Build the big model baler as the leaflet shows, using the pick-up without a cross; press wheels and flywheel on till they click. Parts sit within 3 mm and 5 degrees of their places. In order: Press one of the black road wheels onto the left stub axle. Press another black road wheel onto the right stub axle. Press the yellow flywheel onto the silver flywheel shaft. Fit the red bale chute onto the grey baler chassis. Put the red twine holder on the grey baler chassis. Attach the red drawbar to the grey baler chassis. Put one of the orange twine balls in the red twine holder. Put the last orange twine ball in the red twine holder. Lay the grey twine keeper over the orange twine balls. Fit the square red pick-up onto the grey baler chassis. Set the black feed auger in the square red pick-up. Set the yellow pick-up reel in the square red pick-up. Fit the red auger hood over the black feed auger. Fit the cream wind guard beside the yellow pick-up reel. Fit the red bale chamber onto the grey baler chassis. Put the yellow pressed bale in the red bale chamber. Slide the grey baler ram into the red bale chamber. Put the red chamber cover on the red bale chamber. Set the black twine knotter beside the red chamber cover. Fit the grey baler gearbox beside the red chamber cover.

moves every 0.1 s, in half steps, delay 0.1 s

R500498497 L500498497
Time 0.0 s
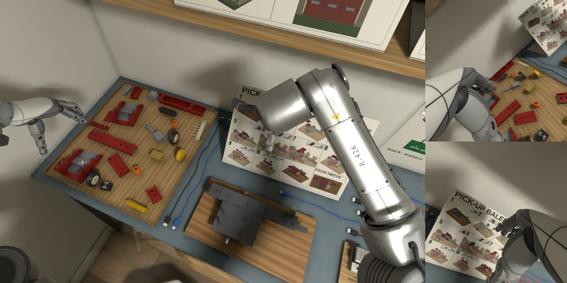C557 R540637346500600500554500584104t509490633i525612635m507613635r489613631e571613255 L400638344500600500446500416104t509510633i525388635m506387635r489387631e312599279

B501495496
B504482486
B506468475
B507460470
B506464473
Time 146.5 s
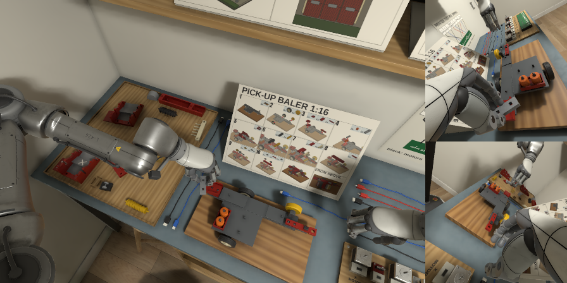C557 R597677289499600500409499541039t514523634i525579635m506579635r489579631e605635197 L493679326501600496401501512013t516465634i526435635m507435635r489454560e384614345

L560496418499546499500t497487496e592508530
L547502437499536499500t497487496e580504522
L530508459499522499500t497487496
L513510479500510500500t497487496
L501508490500504500500t497487496
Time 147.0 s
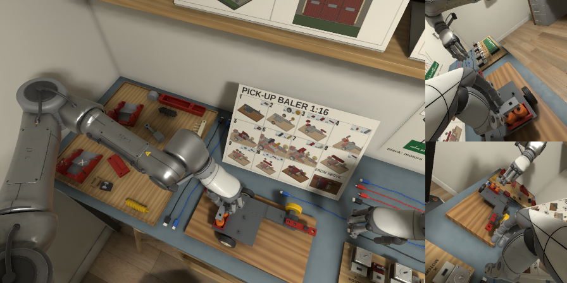C557 R598677289499600500409499541039t514523634i525579635m506579635r489579631e605635197 L506680310500600495410502543013t516465634i526435635m507435635r489454560e401616350

Lt497487496
Lt497487496
Lt497487496
L499500499t497487496
Lt497487496
L497500500t497487496
L497502503t497487496m500506497
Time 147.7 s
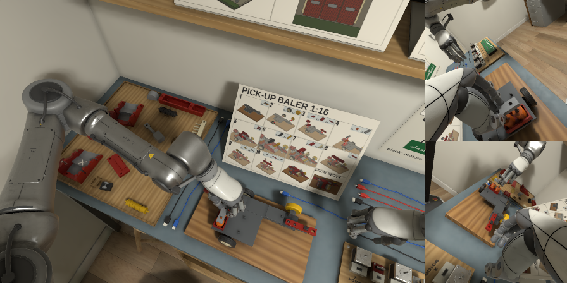C557 R598677289499600500409499541039t514523634i525579635m506579635r489579631e605635197 L506681310500600495410502544013t516465634i526435635m507435635r489454560e401616350

L497502503t497487496
Lt497487496
Lt497487496
Lt497487496
Lt497487496
L497498497t497487496
L496500496500498500500t497487496
L496502496500496500500t497487496
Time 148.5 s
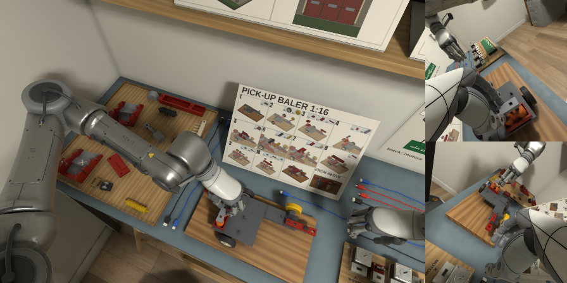C557 R598677289499600500409499541039t514523634i525579635m506579635r489579631e605635197 L506681310500600495410502544013t516465634i526435635m507435635r489454560e401617350

L496504496503496500500t496487496
L496508496t496487496
L497514497t496487496
L499516499t496487496
L499514499t496487496
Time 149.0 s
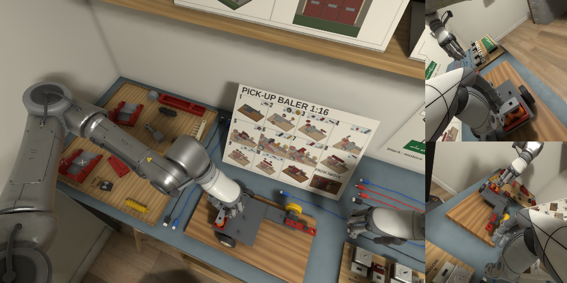C557 R598677289499600500409499541039t514523634i525579635m506579635r489579631e605635197 L505684310500600496409501542013t516465634i526435635m507435635r489454560e400619350

L499510499t496487496
L499506499t496487496
Lt496487496
L497500497t496487496
Lt496487496
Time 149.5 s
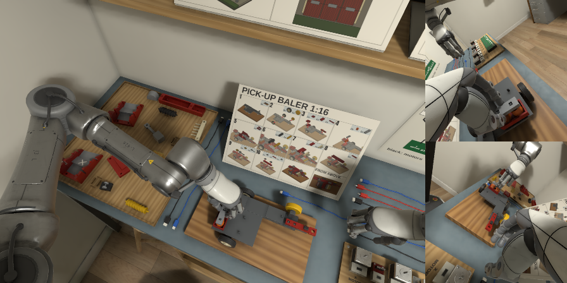C557 R598677289499600500409499541039t514523634i525579635m506579635r489579631e605635197 L505686310500600496409501542013t516465634i526435635m507435635r489454560e400620350

Lt496487496
Lt496487496
Lt498492498i499505499m499504499
L499498499t499498500i500501500m500501500
L499496499t500501500i500499500m500499500
hold
Lt500500499i500499499m500499499
Lt500501500i500499500m500499500
